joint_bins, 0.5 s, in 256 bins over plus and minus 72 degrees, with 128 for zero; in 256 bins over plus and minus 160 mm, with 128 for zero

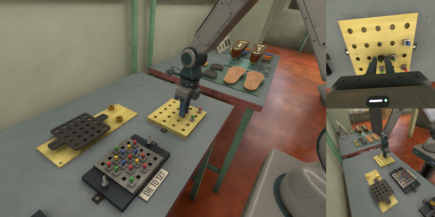R joints 34 39 13 113 -16 30 -16, 488 -189 41, 0 0 -100, 10 -100 0, 22. Torso joints 545. Base. Camera 209 360 448, 48 -69 -55, -78 -62 9

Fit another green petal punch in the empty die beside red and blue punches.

129 127 129 128 129 129 127 0 128 128 128 128
